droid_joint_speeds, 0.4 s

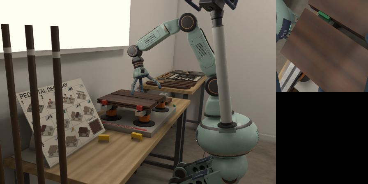R joints -4 12 103 11 75 -2, 353 73 169, -37 18 -91, 93 4 -37, 142, tips 0 -95 139, 83 48 139, -80 46 140. Torso joints 140. Base. Camera -104 1477 499, 33 -92 -22, -94 -35 5

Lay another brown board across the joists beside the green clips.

[-0.05, 0.02, -0.03, 0.01, 0.00, 0.05, 0.00, 0.000, 0.000, 0.000, 0.000, 0.000, 0.000, -0.002, 0.001, -0.003, 0.000, 0.000, 0.000, 0.000]
